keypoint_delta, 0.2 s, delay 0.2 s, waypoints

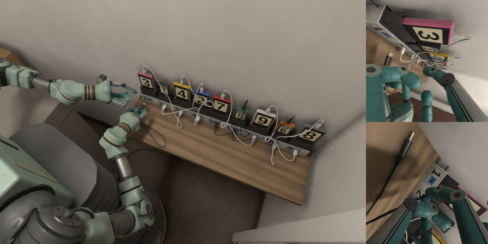R -235 847 519, 25 50 83, 11 -86 49, 12, tips 0 27 99, 7 1 141, -7 1 140. L -245 738 547, 91 34 22, 14 -78 61, 10, tips 0 0 147, 16 -10 108, -17 -10 109. Base. Camera 1705, -4 88 48, 100 5 0

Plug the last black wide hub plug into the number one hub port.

R498515532513492500515499494t500500500i486499492m514499492 L500500500500504497501497503t500500499i500500501m500500500 B501499500
